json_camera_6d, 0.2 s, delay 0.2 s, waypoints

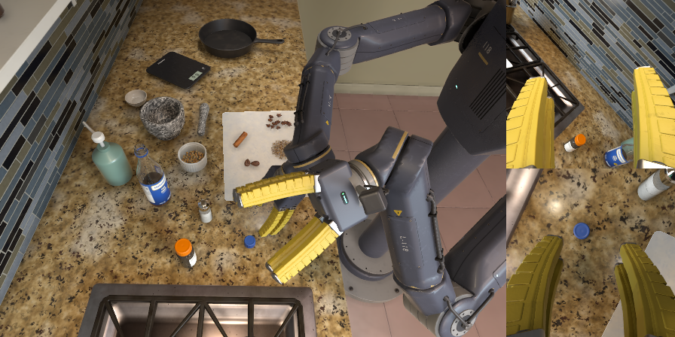R 17 125 765, -41 66 63, -39 -75 53, 65. L 3 93 411, -88 44 -16, -41 -89 -19, 93. Camera 788, 4 -59 -81
{"right": {"position": [0.017, 0.125, 0.765], "rotation": [-0.828, 0.028, -0.560, -0.386, -0.753, 0.533], "gripper": 0.065}, "left": {"position": [0.003, 0.093, 0.411], "rotation": [0.223, 0.106, -0.969, -0.410, -0.892, -0.192], "gripper": 0.093}}

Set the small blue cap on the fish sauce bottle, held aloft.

{"right": {"position": [0.000, 0.156, 0.761], "rotation": [-0.816, 0.009, -0.578, -0.388, -0.750, 0.536], "gripper": 0.065}, "left": {"position": [0.001, 0.088, 0.420], "rotation": [0.093, -0.059, -0.994, -0.436, -0.900, 0.012], "gripper": 0.093}}
